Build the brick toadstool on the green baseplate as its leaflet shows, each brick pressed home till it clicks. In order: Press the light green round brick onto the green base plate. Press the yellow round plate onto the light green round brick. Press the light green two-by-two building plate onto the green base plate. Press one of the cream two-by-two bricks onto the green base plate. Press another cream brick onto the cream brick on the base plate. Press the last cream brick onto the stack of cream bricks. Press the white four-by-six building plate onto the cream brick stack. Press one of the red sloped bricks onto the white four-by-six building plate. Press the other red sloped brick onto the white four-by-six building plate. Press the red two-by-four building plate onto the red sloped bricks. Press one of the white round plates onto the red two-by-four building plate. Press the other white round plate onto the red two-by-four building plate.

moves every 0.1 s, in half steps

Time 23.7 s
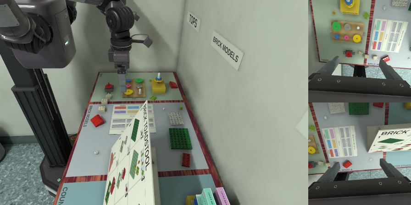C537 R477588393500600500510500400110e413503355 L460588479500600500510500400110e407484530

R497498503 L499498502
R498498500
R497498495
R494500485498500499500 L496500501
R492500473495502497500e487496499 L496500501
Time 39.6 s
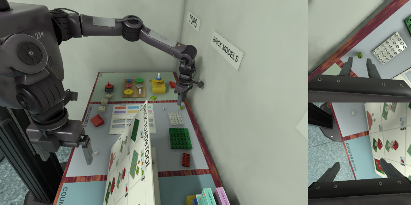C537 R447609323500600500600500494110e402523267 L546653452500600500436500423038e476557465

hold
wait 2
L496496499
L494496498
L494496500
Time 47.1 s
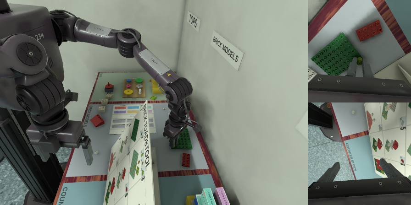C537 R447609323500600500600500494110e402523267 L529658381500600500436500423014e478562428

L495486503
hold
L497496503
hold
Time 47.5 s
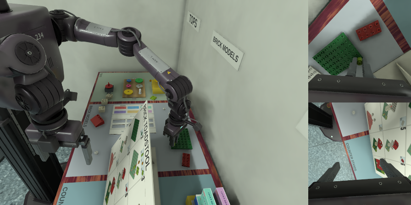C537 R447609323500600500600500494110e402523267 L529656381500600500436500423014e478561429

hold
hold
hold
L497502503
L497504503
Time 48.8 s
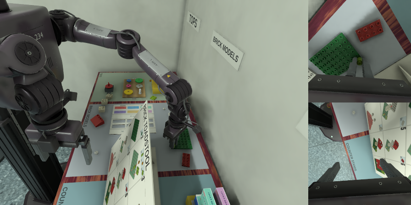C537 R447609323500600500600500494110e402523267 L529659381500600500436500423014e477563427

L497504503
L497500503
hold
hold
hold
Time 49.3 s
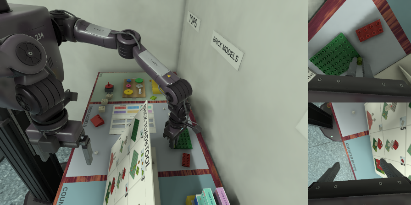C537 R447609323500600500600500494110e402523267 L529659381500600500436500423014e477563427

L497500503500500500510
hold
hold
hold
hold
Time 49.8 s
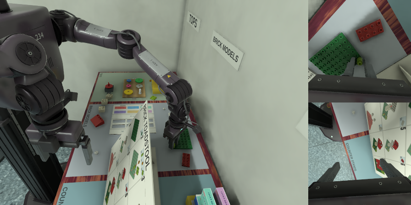C537 R447609323500600500600500494110e402523267 L529660381500600500436500423024e477563427

hold
hold
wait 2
L497466503
L496434505500500500514e506460514
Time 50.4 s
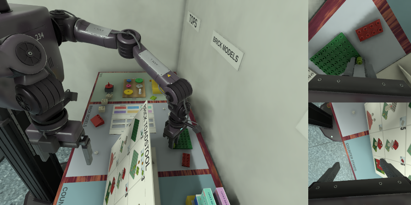C537 R447609323500600500600500494110e402523267 L529657381500600500436500423024e478561428

L498404514e508438523
L499388523e506420529
L503386545e500414542
L505396566500500500500e493414550
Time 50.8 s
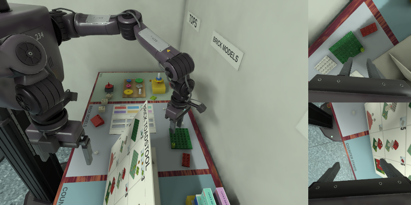C537 R447609323500600500600500494110e402523267 L529637384500600500436500423038e479544437

L508416590e489430564
L510438607e489456572
L512464620e488478576
L513484625e486490573
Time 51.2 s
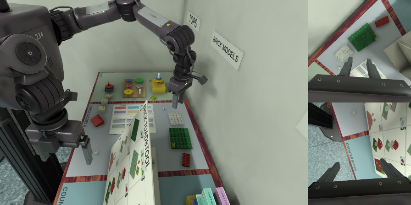C537 R447609323500600500600500494110e402523267 L532620405500600500436500423038e476532455

L510496626e483496570
L510502626
L504508626
L498508627
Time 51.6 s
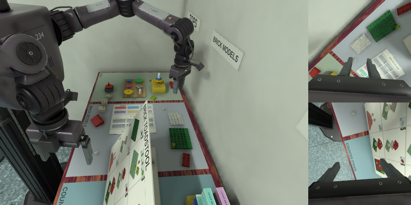C537 R447609323500600500600500494110e402523267 L535620436500600500436500423038e471532472

L490508624
L482508622
L474508622
L468508622
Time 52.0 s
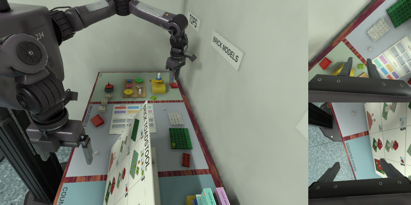C537 R447609323500600500600500494110e402523267 L532622464500600499436500423038e463534487

L460508620
L455506616e453510553
L447508614e447510551
L442508610e446516548
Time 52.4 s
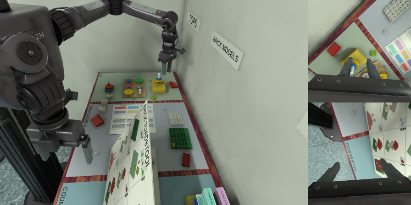C537 R447609323500600500600500494110e402523267 L522625490500600499436500423038e451537501

L438510609e442528547
L439514607e444536542
L437522604e448538534
L440534601e454540528
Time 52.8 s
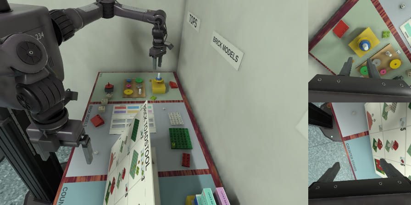C537 R447609324500600500600500494110e402523267 L509629515500600499436500423038e437545511

L446556588e468536517
L455574572e484526510
L475584541e506520500
L490584512e522518490
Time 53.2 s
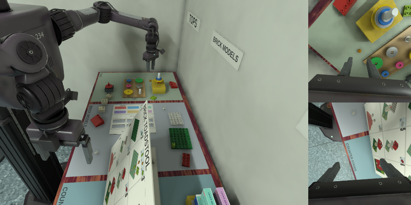C537 R447609324500600500600500494110e402523267 L500644531500600499436499423038e432551513

L498568499e524516490
L499546498
L497522497
hold
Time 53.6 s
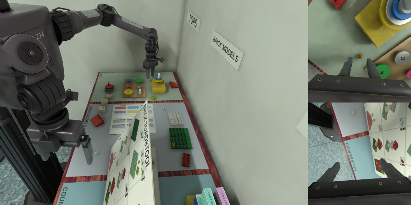C537 R447609323500600500600500494110e402523267 L500656531500600500436500423038e435554512

hold
hold
hold
hold
L499498498
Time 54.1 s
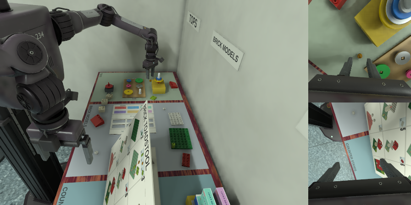C537 R447609323500600500600500494110e402523267 L500656531500600500436500423038e435554512

L499496496
L499496496
hold
hold
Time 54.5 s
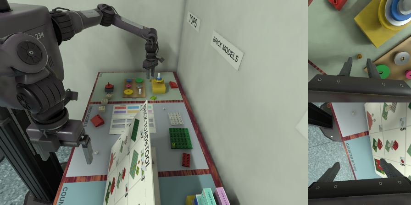C537 R447609323500600500600500494110e402523267 L500656530500600500436500423038e435554512

L499510496500500500492
L501522496
L501524498
L499520498
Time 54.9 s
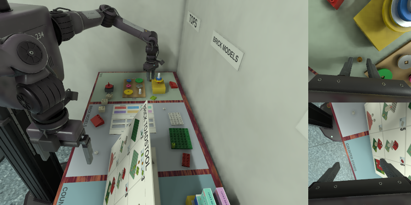C537 R447609323500600500600500494110e402523267 L501660530500600500436500423038e437555511

L497514497
L498508499
L498502499
hold
L498498499500500500470
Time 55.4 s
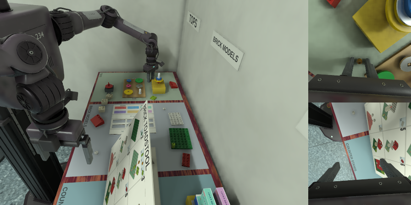C537 R447609323500600500600500494110e402523267 L501663530500600500436500423030e438555511

hold
hold
hold
hold
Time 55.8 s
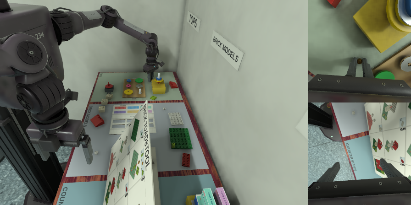C537 R447609323500600500600500494110e402523267 L501663530500600500436500423015e439555511

hold
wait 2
L497468497
L500434494500502500500
L504404487500506500500
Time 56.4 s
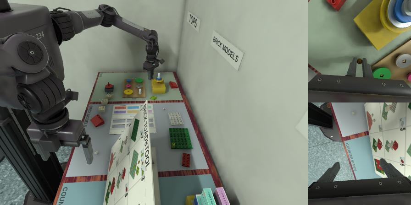C537 R447609324500600500600500494110e402523267 L501658530500600500436500423015e436554512

L509388476500506500500
L518398461500506500500
L523418451499506502500
L532432436499506502500
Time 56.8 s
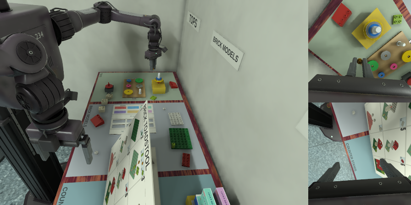C537 R447609323500600500600500494110e402523267 L505635522500600500432500427015e433551513

L544442417500508500500e542468477
L553458401500508500500e558460467
L559474393500508500500e567466457
L556492389500508500500e571476450
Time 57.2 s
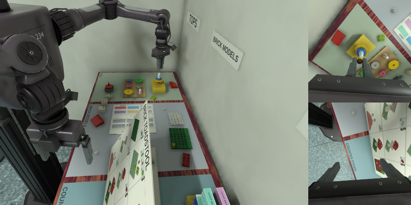C537 R447609323500600500600500494110e402523267 L515626505500600500428500430015e444544507

L555504387500508500500
L551508386500508500500
L545508384501506498500
L538508380499506498500
